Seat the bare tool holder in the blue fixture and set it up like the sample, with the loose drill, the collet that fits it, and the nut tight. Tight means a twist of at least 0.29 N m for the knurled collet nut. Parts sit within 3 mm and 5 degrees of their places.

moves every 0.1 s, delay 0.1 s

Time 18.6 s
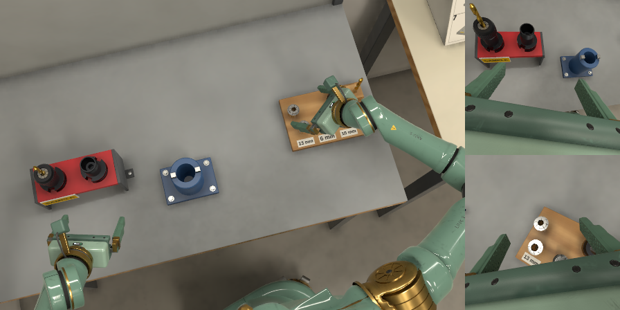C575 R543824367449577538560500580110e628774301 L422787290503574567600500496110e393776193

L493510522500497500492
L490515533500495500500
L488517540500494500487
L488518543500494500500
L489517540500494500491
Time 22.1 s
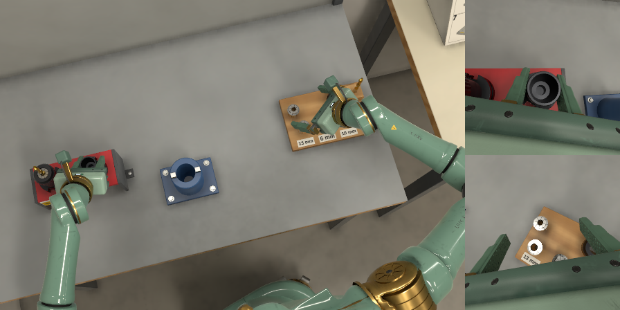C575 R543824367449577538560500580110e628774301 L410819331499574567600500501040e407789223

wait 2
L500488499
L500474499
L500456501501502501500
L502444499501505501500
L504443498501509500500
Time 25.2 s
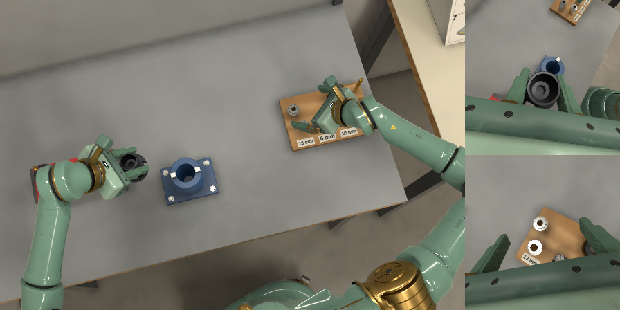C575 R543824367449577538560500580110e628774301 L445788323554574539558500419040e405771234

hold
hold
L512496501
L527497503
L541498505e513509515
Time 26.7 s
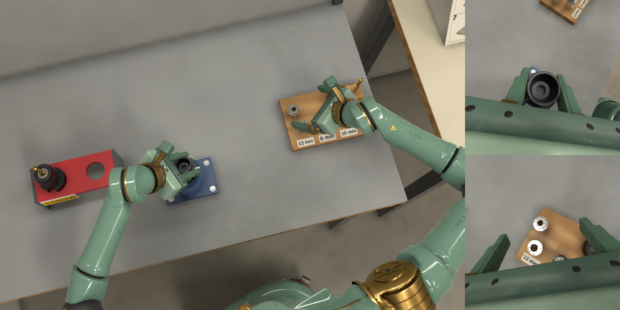C575 R543824367449577539560500580110e628774301 L472816327554574539558500419040e418789239

L500508498e501504498
Le500501499
L500500498
hold
hold
L500497499500500500500
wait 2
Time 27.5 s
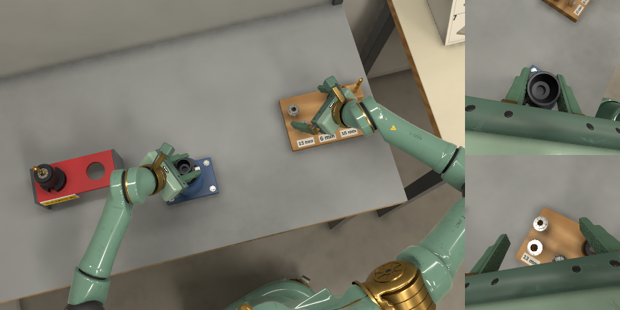C575 R543824367449577539560500580110e628774301 L472818327555574539558500419040e419790238

hold
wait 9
R493509502500499500468 L500499499500500500526
R485519505500498500460
R482526507500498501460
R483528507500498500482 L499499499
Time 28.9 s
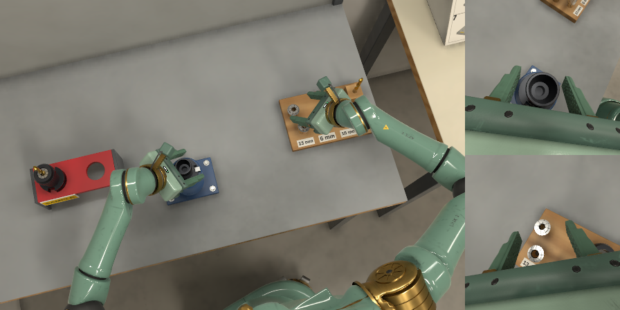C575 R539830369448577537558500581057e624779302 L472818327555574539558500419066e419790238

R488523505 L495490495
R493516503 L489479491
R497508501 L482470486
L476467482500500501500
L469472478500501501500
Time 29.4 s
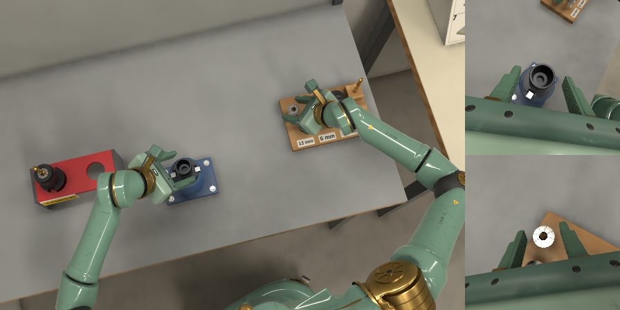C575 R535840371447577537557500582052e617787304 L466808323554574539558500419066e414786236

R500499499500500500460 L463481475499502501500
R500499499500500500460 L459489474499503501500
R500499500500500500460 L457494473499503501500
R500499500500500500490 L458496473499503501500
R500499500501500500490 L461497475499503501500e487493476
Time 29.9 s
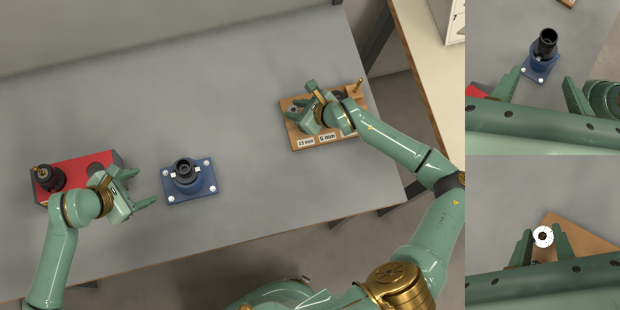C575 R535839371447577536557500582031e618787304 L442800308554576537555501417066e400778220

R500499500501500500490 L469497481498503501500e491494483
L478498486
L489500493
L496500497
hold
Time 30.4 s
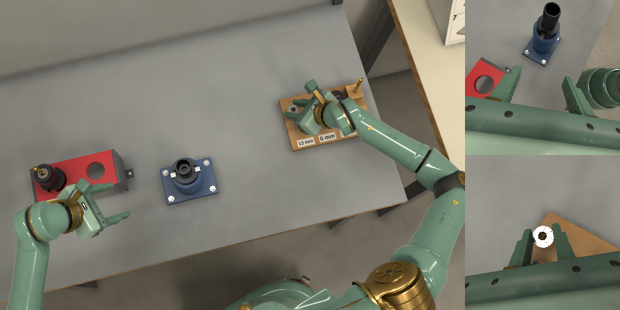C575 R535839371447577537557500582031e618787304 L432799302554577534553500415066e397776214

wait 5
L500500500
R501499499
hold
L500499500
hold
R500496500
R500486500
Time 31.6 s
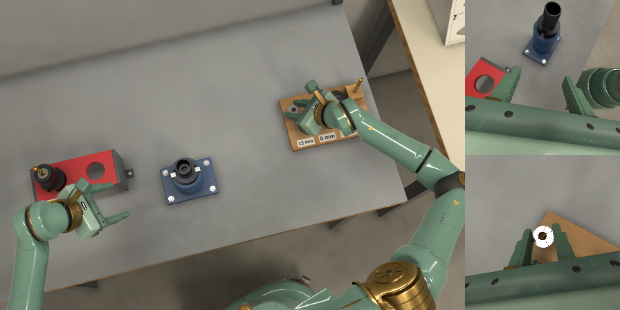C575 R535839371447577537557500582031e618786304 L432799303554577534553500415066e397776214

R499473499
R495460496500499500500
R488453491500498500500
R478456484500496500500
R469463478500494501500
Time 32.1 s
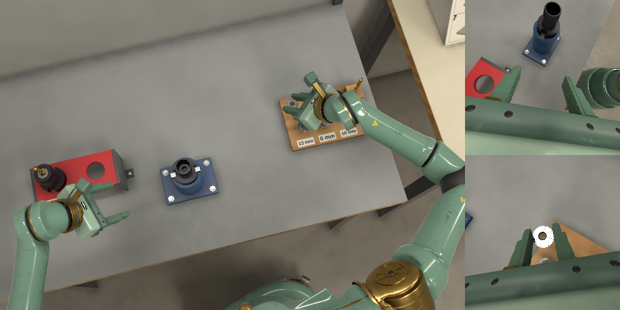C575 R530819367447577535555499584031e619780307 L432799303554577534553500415066e397776214

R463469474500493501500
R461472472500492500500
R459475471500492500500
R458477470500492500500
R458480470500492500500
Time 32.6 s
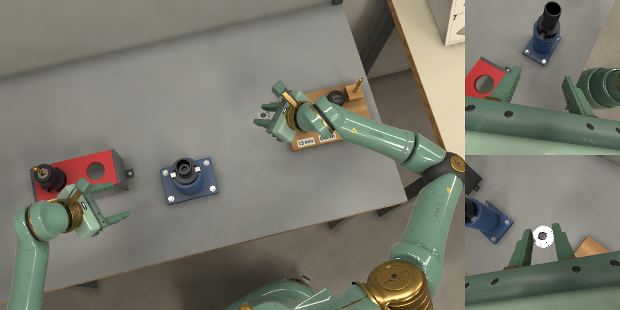C575 R508805352442577528542500591031e607780314 L432799303554577534553500415066e397776214

R458482469500491500500
R458485469499491501500
R457487469499492501500
R458488469500492500500
R460489470500492500500
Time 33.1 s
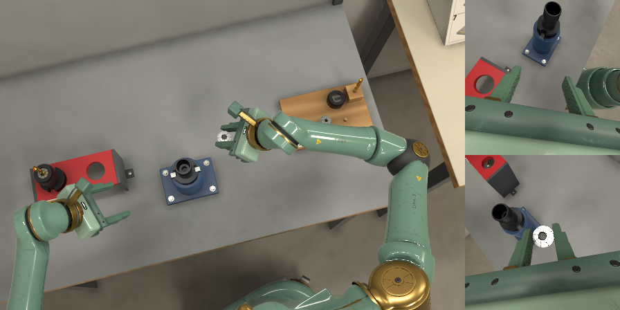C575 R487798338439577518529500596031e591781320 L432799303554577534553500415066e397776214

R468492476500494500500
R478494483500495501500
R490497491
hold
hold
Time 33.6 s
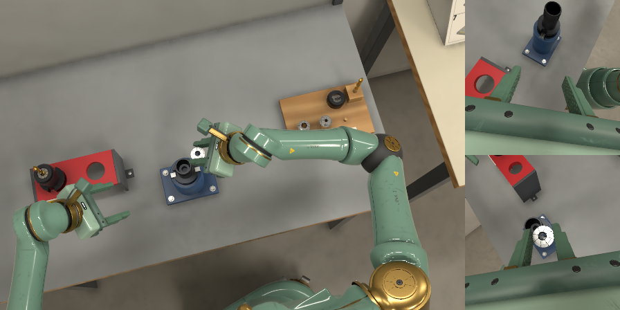C575 R474795328437576513521501598031e576780323 L432799303554577534553500415066e397776214

hold
R490500495
R480502491
R477508490
R481515491
R490519494
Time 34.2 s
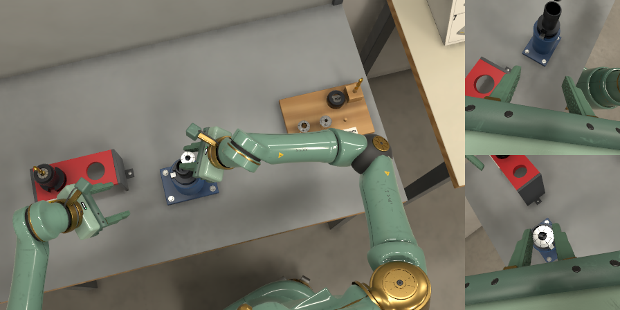C575 R468797326437577513521500598031e570781323 L432799303554577534553500415066e397776214

R497519498
R500515499
R501510500
R501505500
hold
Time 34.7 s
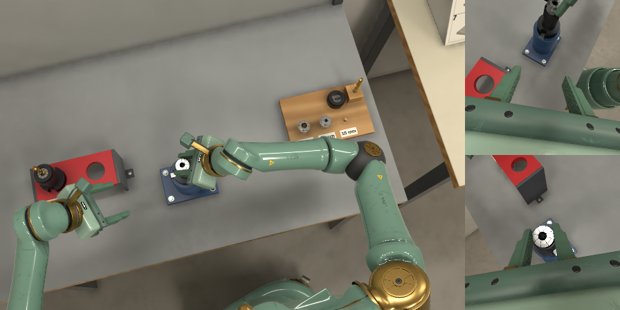C575 R465806324437576513521501598031e569786320 L432799302554577534553500415066e397776214

hold
R500499500500500500500
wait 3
R500500500500500500521
hold
hold
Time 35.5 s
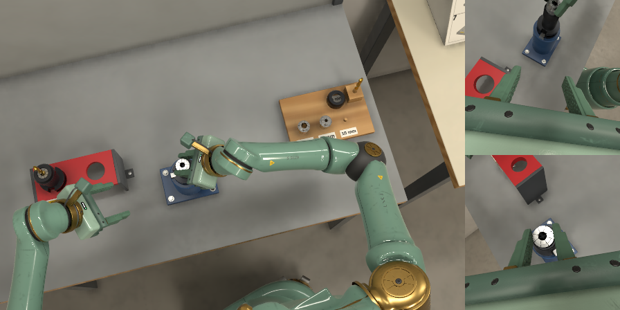C575 R465806325437576513521501598049e569786320 L432799302554577534553500415066e397776214

hold
R501498499
R505489499
R511479500501501499500
R525479506501503499500
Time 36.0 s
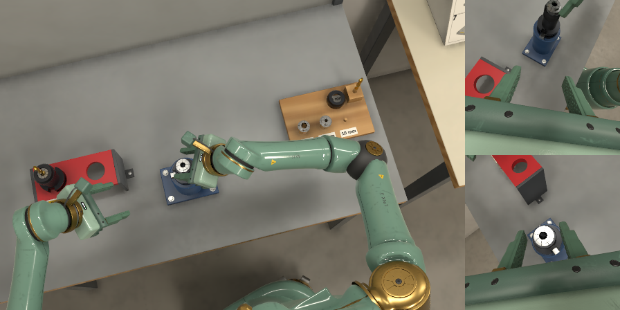C575 R467802325437576514521500598052e570783322 L432799303554577534553500415066e397776214

R539486514500507500503
R547495520499509500500
R549501523500510500500
R550504524500510500500
R550505524500510500503
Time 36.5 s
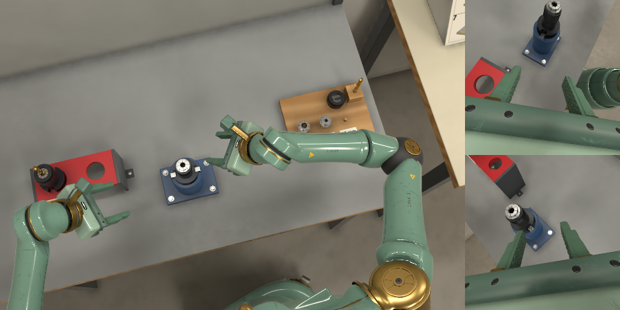C575 R491799335440576524536500593055e592780320 L432799303554577534553500415066e397776214

R551505524500510500500
R551505524500510500500
R550506524500510500500
R549506524500510499500
R549507523500510499500
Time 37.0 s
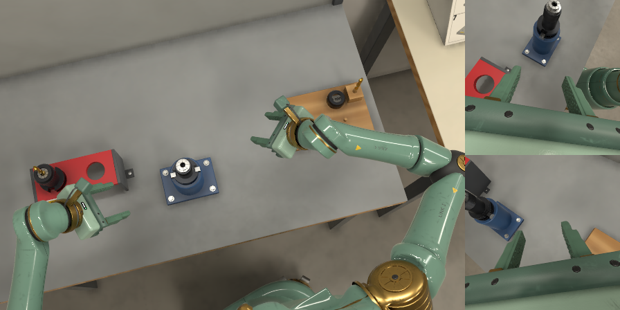C575 R518802348445576535553500585058e616775310 L432799303554577534553500415066e397776214

R550508523500509500500
R550508524500509500500
R550508524500509500503
R550509523500509500500
R550510523500509500500
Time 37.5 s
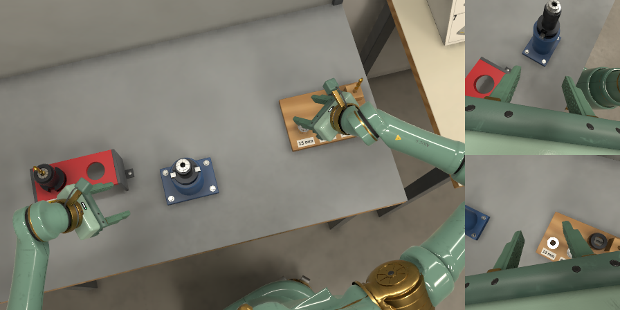C575 R542806360451576543566500576061e630765301 L432799303554577534553500415066e397776214

R550510523500509500500
R550510523500508500500
R550511523500508499500
R549511522500508500500
R543519519500508500500
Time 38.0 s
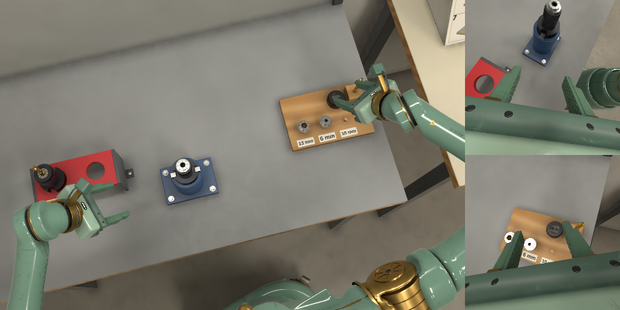C575 R572813374459576550577501563061e638750292 L432799303554577534553500415066e397776214

R536527516501506500500
R522530510501504499500
R509526504
R501517500
R500506499500500500500
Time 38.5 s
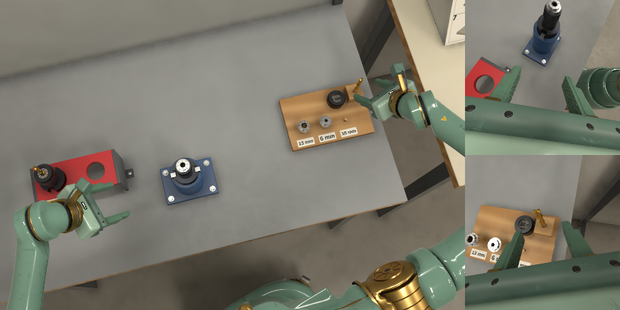C575 R582826379462576553581500558061e638754293 L432799303554577534553500415066e397776214

hold
hold
R495503506500500500483
R490507512500500500473
R487508516
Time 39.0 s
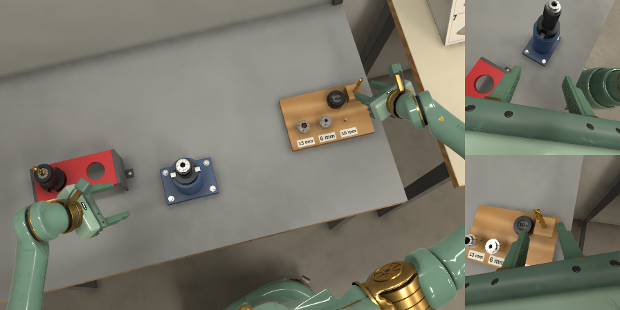C575 R580828381462576553581500558034e636758295 L432799302554577534553500415066e397776214

R486507517
R489504514
R492502510
R496500506
hold
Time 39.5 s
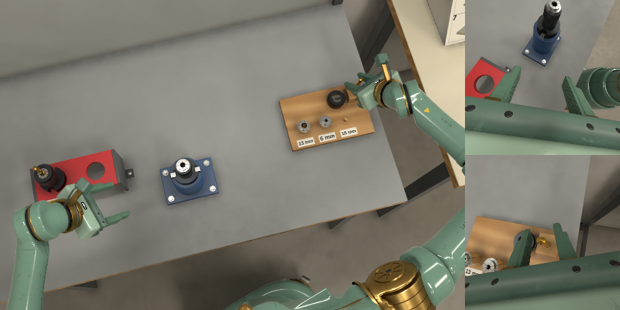C575 R575830388462576553581500558034e632768299 L432799303554577534553500415066e397776214

hold
R500499499500500500466
hold
hold
R500500500
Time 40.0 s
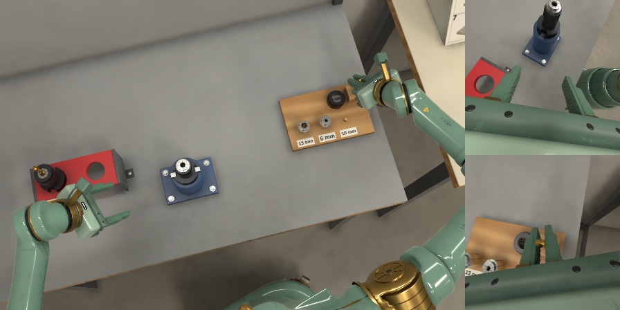C575 R575830388462576553581500558009e632768299 L432799302554577534553500415066e397776214

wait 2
R500487500
R500472499
R497459497500499500500
R492453495500498500500
R480457488500496500500
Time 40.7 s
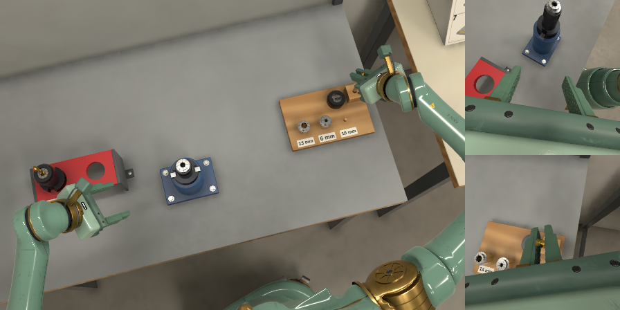C575 R573815387462576552581500559009e634761298 L432799302554577534553500415066e397776214

R468465480500494500500
R460475475500493500500
R455481473500492501500
R454484473500491501500
R454484472500491500500
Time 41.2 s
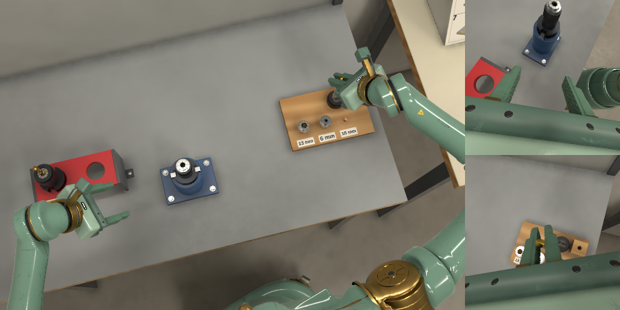C575 R552801374455576547572500569009e632762300 L432799303554577534553500415066e397776214

R454485472500491500500
R454486472500491500500
R454486471500491500500
R455487471500491500500
R455488471499491501500
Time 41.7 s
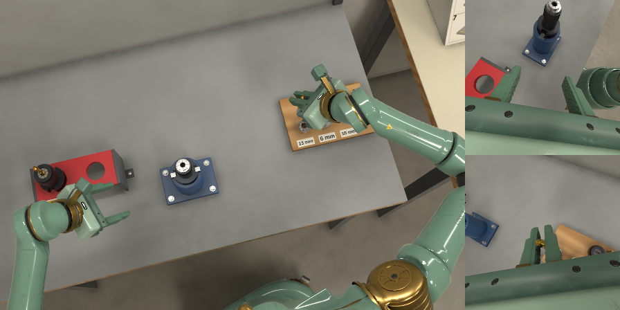C575 R527794359448576539560499580009e620770309 L432799303554577534553500415066e397776214

R454489471499492501500
R454490471500492500500
R454491471500491500500
R454491471500491500500
R454492471500491500500
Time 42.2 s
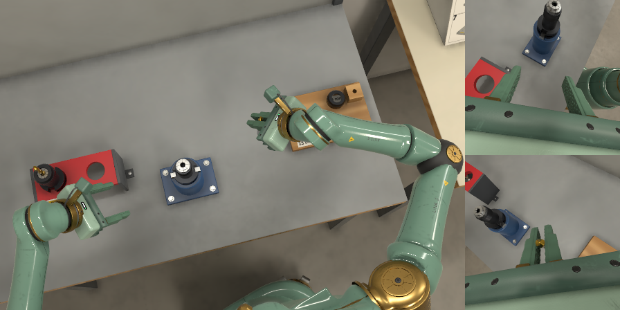C575 R505789345443576531548500588009e605774318 L432799303554577534553500415066e397776214

R454493471500491501500
R454493471500491501500
R454493470500491500500
R454494470500491500500
R455494471500492501500
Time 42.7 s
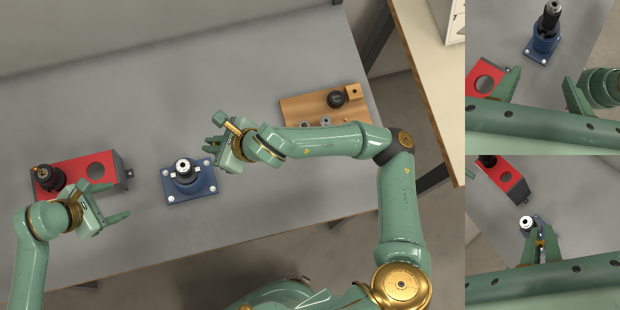C575 R477786328439576520531500595009e576773325 L432799303554577534553500415066e397776214

R459494473500492501500
R467496478500493501500
R477497485500495501500
R489498492
hold
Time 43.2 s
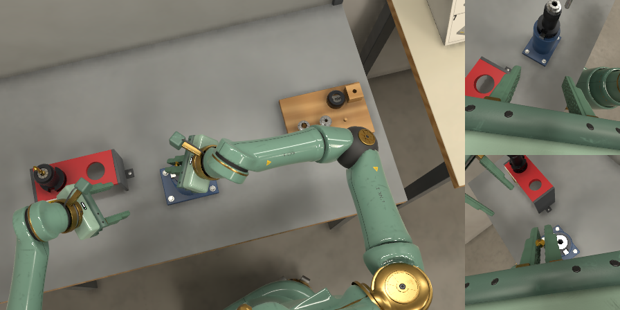C575 R461784318436576513521500598009e561772325 L432799303554577534553500415066e397776214

hold
hold
R501499509
R502499518
R502502519
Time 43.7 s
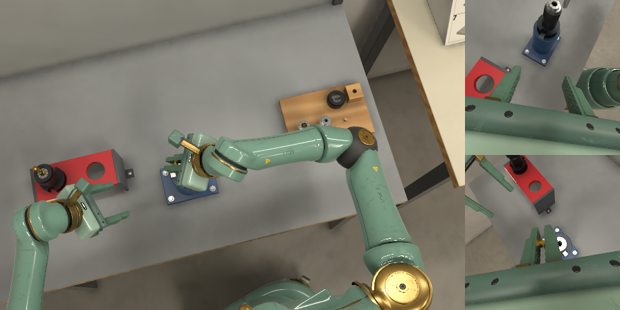C575 R461784321436576513521501598009e562772325 L432799302554577534553500415066e397776214

R502506514501500500500
R501509506
R501509501
R501508500
R501507500
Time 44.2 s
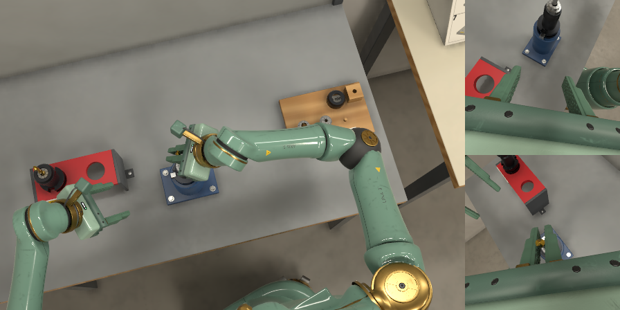C575 R462788325436576514521500598009e564774324 L432799303554577534553500415066e397776214

R500504500
R500501500
hold
hold
R500510499
R500521499
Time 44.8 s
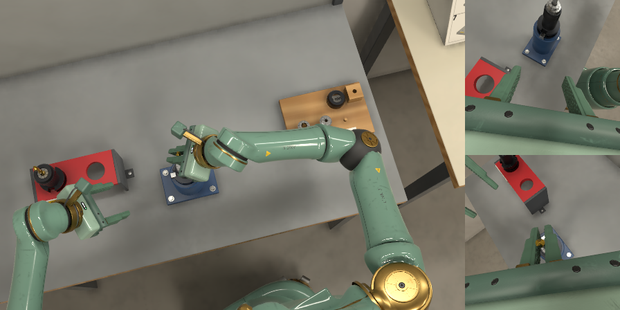C575 R462789325436576513521500598009e564775324 L432799302554577534553500415066e397776214

R501525500
R501523500
R500518499500500500500
R500512499
hold
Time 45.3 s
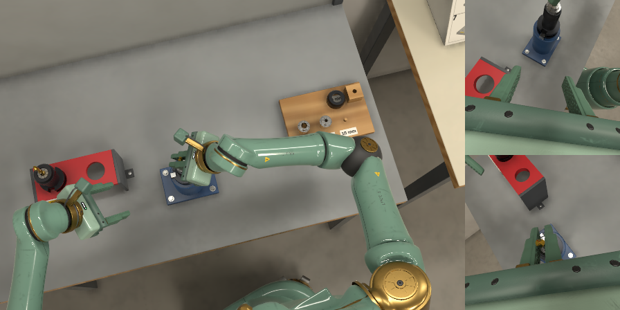C575 R462801325436576514521500598009e566782322 L432799303554577534553500415066e397776214

hold
R500500500499500500526
hold
R500500499500500500500
hold
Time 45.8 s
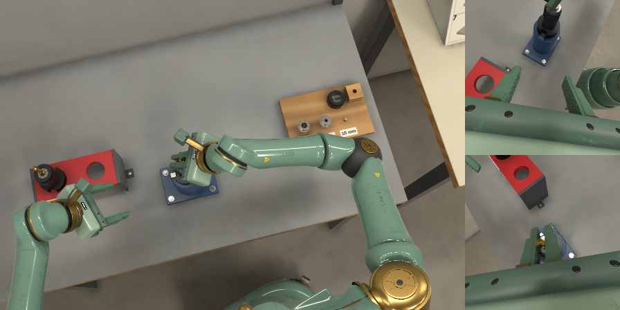C575 R462802325436576513521501598009e566782322 L432799303554577534553500415066e397776214

hold
hold
hold
R501499500
R502498500
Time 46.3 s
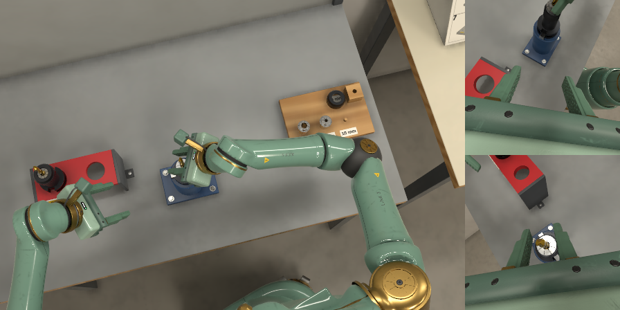C575 R462802325436576513521500598035e566782322 L432799303554577534553500415066e397776214

R508490498
R516480496
R527472497500500499500
R535471501499500497508
R542482511499499494500
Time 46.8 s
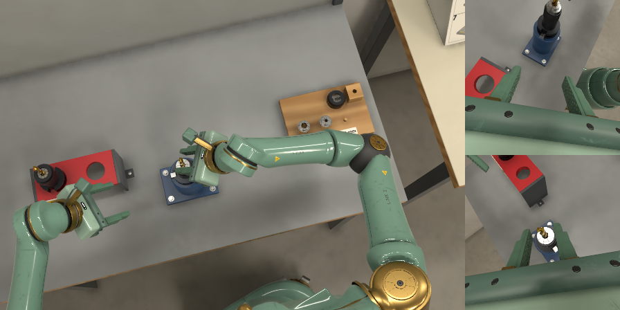C575 R468795324436576513521500598035e571778323 L432799303554577534553500415066e397776214

R545496521498499491515
R547504527497499489500
R547506529497499489507
R547507528498499489500
R547507528498500489505
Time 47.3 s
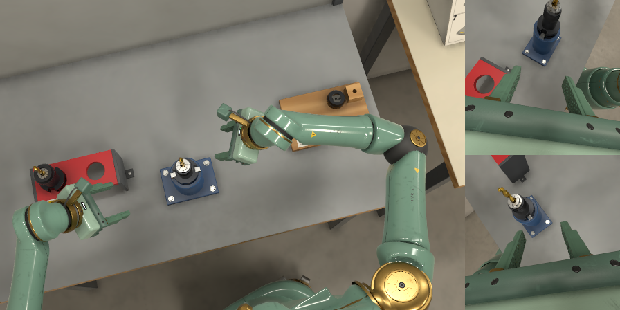C575 R492792335449585510519501598057e588770324 L432799303554577534553500415066e397776214

R546509528498500489500
R546512527498499489504
R545514527498499489500
R545516526498500490500
R544518526498500490500
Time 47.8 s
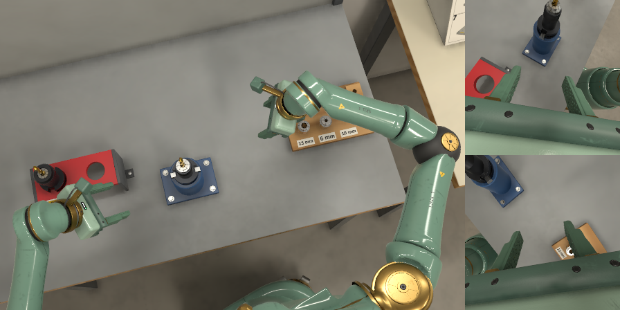C575 R517798350466594506518501598066e601764322 L432799303554577534553500415066e397776214

R543519526499499491500
R542521525499499491500
R542523524499500491503
R541524525499500492500
R541525525499500492500
